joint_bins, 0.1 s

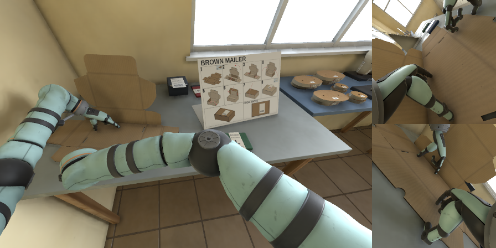R joints 108 -7 -86 65 80 -101 134, 482 225 2, 9 0 -100, 100 -3 9, 31, tips 12 9 91, 13 68 91, 5 36 63. L joints 70 45 -15 43 119 -112 -49, 651 329 10, 9 0 -100, -11 99 -1, 61, tips 12 11 103, 12 -89 104, 5 -37 62. Torso joints 143. Base. Head -3 30. Camera 215 -5 455, 71 -4 -70, -5 -100 1

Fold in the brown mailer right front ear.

128 128 128 128 128 128 128 48 128 128 128 128 128 128 128 128 128 128 128 128 128 128 128 128 147 128 128 128 128 128 128 128 128 128 128 128 128 128 128 128
